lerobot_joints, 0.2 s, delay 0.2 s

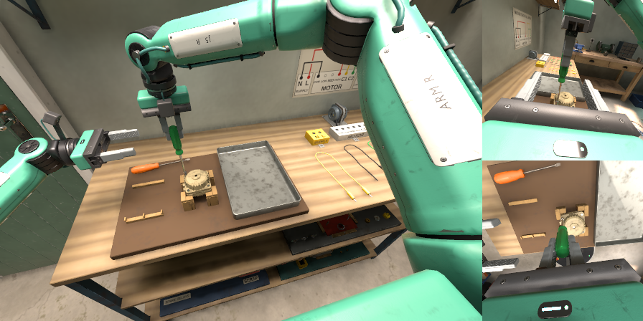R joints 121 6 -116 78 -55 78 59, 613 40 268, 0 0 -100, 4 -100 0, 21. L joints 52 48 -47 93 148 -58 104, 619 152 259, 0 -100 2, -100 0 0, 75. Torso joints 586. Base. Camera 136 -20 583, 71 -19 -68, -26 -97 0
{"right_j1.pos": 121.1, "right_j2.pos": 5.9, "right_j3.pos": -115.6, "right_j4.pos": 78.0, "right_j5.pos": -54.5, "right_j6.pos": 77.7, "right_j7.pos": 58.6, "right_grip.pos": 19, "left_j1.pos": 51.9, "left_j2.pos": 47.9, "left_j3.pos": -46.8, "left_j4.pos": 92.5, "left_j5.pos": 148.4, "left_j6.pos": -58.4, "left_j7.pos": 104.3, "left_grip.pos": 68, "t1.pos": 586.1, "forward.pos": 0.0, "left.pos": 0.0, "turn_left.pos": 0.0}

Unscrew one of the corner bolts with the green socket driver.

{"right_j1.pos": 116.7, "right_j2.pos": 7.4, "right_j3.pos": -109.4, "right_j4.pos": 78.2, "right_j5.pos": -60.8, "right_j6.pos": 81.7, "right_j7.pos": 17.2, "right_grip.pos": 0, "left_j1.pos": 51.9, "left_j2.pos": 47.9, "left_j3.pos": -46.8, "left_j4.pos": 92.5, "left_j5.pos": 148.4, "left_j6.pos": -58.4, "left_j7.pos": 104.4, "left_grip.pos": 68, "t1.pos": 585.4, "forward.pos": 0.0, "left.pos": 0.1, "turn_left.pos": 0.0}
